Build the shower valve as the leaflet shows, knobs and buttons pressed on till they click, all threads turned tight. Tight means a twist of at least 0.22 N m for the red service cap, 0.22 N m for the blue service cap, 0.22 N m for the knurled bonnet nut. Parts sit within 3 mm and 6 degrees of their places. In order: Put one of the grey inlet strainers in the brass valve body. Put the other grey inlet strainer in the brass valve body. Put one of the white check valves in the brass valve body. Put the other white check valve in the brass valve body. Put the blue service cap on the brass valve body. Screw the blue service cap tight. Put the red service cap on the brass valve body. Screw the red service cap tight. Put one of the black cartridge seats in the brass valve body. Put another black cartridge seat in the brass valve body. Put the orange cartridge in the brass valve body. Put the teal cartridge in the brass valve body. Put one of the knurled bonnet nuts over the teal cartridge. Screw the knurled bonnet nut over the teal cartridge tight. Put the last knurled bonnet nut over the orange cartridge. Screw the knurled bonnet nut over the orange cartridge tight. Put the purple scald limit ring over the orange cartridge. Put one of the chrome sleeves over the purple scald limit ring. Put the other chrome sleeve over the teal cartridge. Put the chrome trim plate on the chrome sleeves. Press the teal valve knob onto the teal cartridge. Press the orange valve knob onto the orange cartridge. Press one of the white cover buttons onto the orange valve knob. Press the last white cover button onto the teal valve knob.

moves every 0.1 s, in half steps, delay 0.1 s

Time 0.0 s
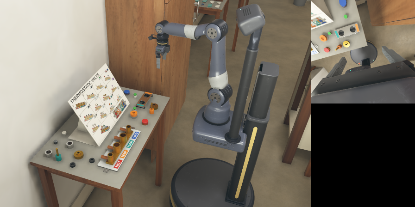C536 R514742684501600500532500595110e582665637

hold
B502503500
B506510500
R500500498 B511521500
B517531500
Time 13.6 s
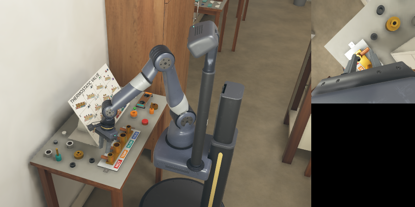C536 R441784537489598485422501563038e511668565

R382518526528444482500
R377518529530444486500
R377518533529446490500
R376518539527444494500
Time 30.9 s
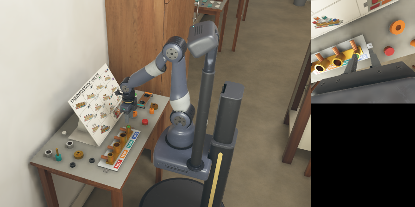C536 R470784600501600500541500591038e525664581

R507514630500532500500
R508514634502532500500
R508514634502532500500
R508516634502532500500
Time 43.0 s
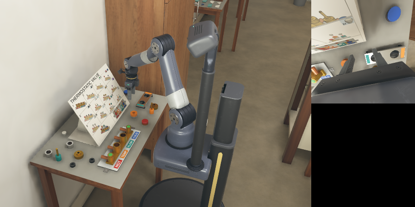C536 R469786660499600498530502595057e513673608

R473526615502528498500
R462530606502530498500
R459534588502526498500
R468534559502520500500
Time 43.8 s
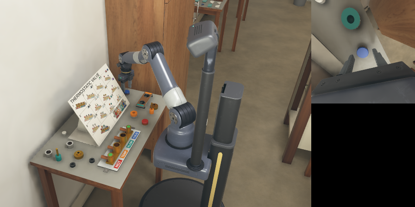C536 R459796691501600499556501583057e501695632

hold
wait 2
R501498496
hold
hold
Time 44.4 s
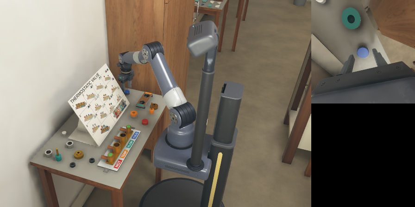C536 R459796691501600499556501583057e501694632

hold
R502516498
R502534498
R500534498
R500524498
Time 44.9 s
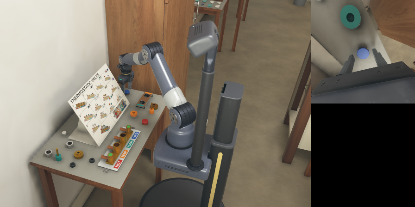C536 R459800690501600499556501583057e501696633

R502510498
hold
hold
hold
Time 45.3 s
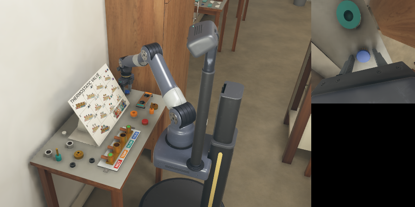C536 R459803690501600499556501583057e500697634

R500498500502500500471
hold
hold
hold
hold
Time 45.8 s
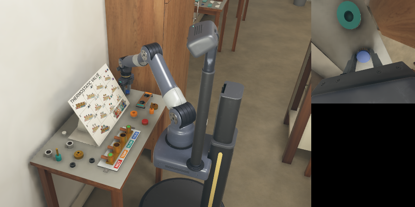C536 R459803690501600500556500583038e500697633

hold
R503484496500498500500
R507458491500492502500
R515446478498474502500
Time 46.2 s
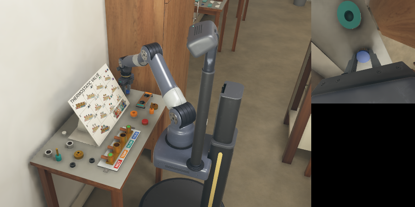C536 R459802690501600500555500583037e500696633

R527454460498452502500
R533466443498434502500
R533472431498424502500
R528478422500420500500
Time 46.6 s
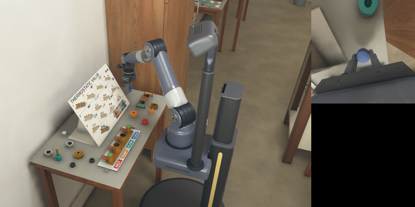C536 R464792682499600499525502597037e506687625

R523482416500418500500
R519484413498416498500
R514486409500416498500
R508488408500416500500
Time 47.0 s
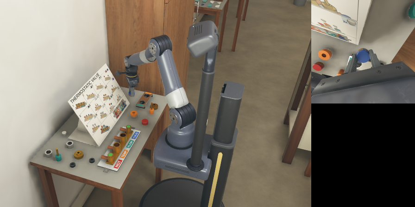C536 R469788664500600497463502593037e511677614

R504490407500416500500
R501492405500416500500
R501492403500416500500
R499492405500418500500
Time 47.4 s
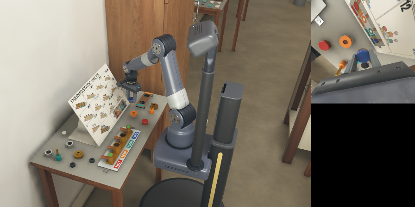C536 R470786644501600498415502553037e515670601

R498494407500418500500
R499494405498416500500
R498494407498418502500
R497494406498418502500
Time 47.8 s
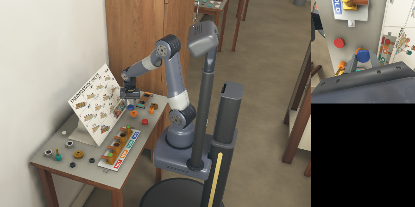C536 R470785623502600499400502492037e519666590

R498494407500418500500
R498496407500418500500
R498500411498424500500
R498504426498436502500
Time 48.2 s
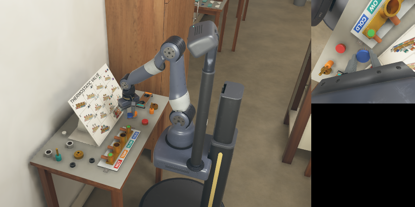C536 R470784602502600501425502434037e524664581

R497510446498452502500
R498510468498470500500
R500504488
R500500498
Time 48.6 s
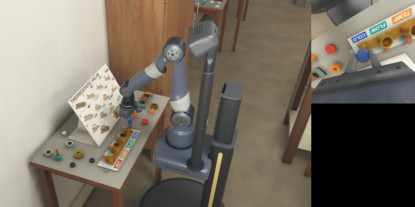C536 R470786589501600500455501411037e525664578

hold
hold
hold
R502500502
R501500504
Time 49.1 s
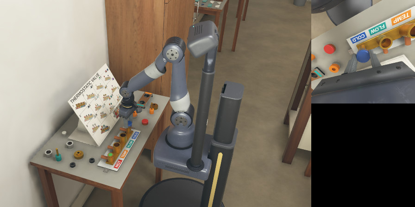C536 R470786589501600500455500411037e525664578

hold
hold
hold
R502504500
R504508499
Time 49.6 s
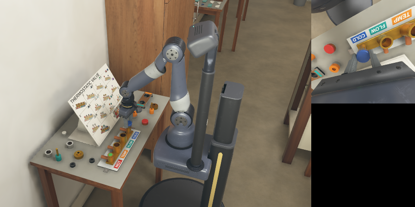C536 R470786589501600500455500411037e525664578

R502510500
R500510500
R500508500
hold
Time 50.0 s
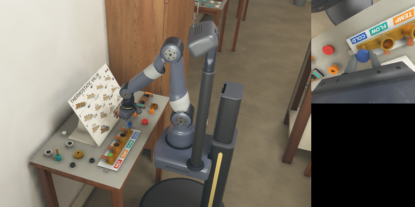C536 R470788589501600500455500411037e523664579

hold
R502500502500548500500
R502502502500598500500
R502502502500614500500
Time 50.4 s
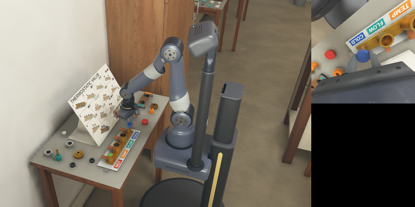C536 R470789589501600500434500425037e523664579

R502502502500616500500
R502502502500618500500
R502502502500618500500
R502502502500616500500
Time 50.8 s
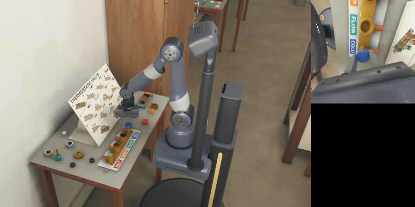C536 R470789589501600500400501503037e522664579

R502502502500620500500
R502502502500620500500
R502502502500620500500
R502502502500618500500
